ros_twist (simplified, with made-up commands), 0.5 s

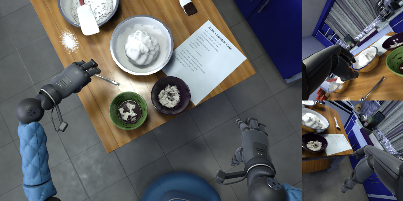R 492 90 229, 0 0 -100, 100 0 0, 96, tips 17 -13 122, 29 106 124, 6 107 125, -18 107 121. L 570 575 166, 47 -18 -86, -76 42 -50, 29, tips 16 -24 124, 26 -69 125, 6 -69 124, -13 -41 66. Camera 429 332 976, 14 4 -99, 29 -96 0

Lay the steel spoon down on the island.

right_twist: {linear: {x: 0.000, y: 0.000, z: 0.000}, angular: {x: 0.00, y: 0.00, z: 0.00}}
right_gripper: {position: 0.096}
right_thumb: {thumb_x: 0.000, thumb_y: 0.000, thumb_z: 0.000}
right_index: {index_x: 0.000, index_y: 0.000, index_z: 0.000}
right_middle: {middle_x: 0.000, middle_y: 0.000, middle_z: 0.000}
right_ring: {ring_x: 0.000, ring_y: 0.000, ring_z: 0.000}
left_twist: {linear: {x: -0.017, y: 0.028, z: 0.055}, angular: {x: 0.00, y: 0.00, z: 0.00}}
left_gripper: {position: 0.028}
left_thumb: {thumb_x: 0.000, thumb_y: 0.000, thumb_z: 0.000}
left_index: {index_x: 0.000, index_y: 0.000, index_z: 0.000}
left_middle: {middle_x: 0.000, middle_y: 0.000, middle_z: 0.000}
left_ring: {ring_x: 0.000, ring_y: 0.000, ring_z: 0.000}
